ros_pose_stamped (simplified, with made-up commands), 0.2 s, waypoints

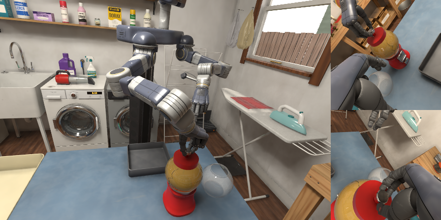R 531 -443 1092, 1 0 -100, 21 98 1, 20, tips 14 29 124, 24 65 125, 6 61 124, -10 42 56, -22 42 51. L 431 -206 1105, 0 0 -100, -38 93 0, 96, tips 15 12 123, 23 -106 124, 6 -106 125, -10 -40 67, -21 -39 59. Base. Camera 713 -892 1468, -50 75 -43, 81 58 9
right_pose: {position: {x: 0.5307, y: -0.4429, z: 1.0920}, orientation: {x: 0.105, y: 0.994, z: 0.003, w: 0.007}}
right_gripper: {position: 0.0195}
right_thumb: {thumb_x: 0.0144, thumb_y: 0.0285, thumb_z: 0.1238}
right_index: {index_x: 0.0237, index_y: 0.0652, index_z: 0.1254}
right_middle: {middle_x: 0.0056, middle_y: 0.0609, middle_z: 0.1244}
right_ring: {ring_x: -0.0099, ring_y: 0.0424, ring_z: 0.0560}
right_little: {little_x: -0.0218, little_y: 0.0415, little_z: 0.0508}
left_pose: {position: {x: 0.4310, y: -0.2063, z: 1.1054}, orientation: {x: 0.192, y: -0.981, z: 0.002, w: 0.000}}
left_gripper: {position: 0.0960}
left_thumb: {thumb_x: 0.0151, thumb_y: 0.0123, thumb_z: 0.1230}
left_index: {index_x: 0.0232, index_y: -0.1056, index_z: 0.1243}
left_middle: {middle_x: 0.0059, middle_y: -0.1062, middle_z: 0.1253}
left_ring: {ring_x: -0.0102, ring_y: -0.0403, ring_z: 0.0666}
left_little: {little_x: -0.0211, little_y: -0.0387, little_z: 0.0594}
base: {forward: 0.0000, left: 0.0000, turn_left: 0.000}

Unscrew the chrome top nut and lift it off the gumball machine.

right_pose: {position: {x: 0.5281, y: -0.4419, z: 1.0911}, orientation: {x: 0.101, y: 0.995, z: 0.001, w: -0.002}}
right_gripper: {position: 0.0058}
right_thumb: {thumb_x: 0.0154, thumb_y: 0.0315, thumb_z: 0.1238}
right_index: {index_x: 0.0237, index_y: 0.0632, index_z: 0.1254}
right_middle: {middle_x: 0.0055, middle_y: 0.0599, middle_z: 0.1244}
right_ring: {ring_x: -0.0100, ring_y: 0.0422, ring_z: 0.0561}
right_little: {little_x: -0.0212, little_y: 0.0411, little_z: 0.0511}
left_pose: {position: {x: 0.4310, y: -0.2062, z: 1.1055}, orientation: {x: 0.193, y: -0.981, z: 0.002, w: 0.000}}
left_thumb: {thumb_x: 0.0150, thumb_y: 0.0120, thumb_z: 0.1231}
left_index: {index_x: 0.0226, index_y: -0.1057, index_z: 0.1242}
left_middle: {middle_x: 0.0055, middle_y: -0.1062, middle_z: 0.1253}
left_ring: {ring_x: -0.0102, ring_y: -0.0404, ring_z: 0.0661}
left_little: {little_x: -0.0207, little_y: -0.0387, little_z: 0.0594}
base: {forward: 0.0000, left: -0.0002, turn_left: 0.000}
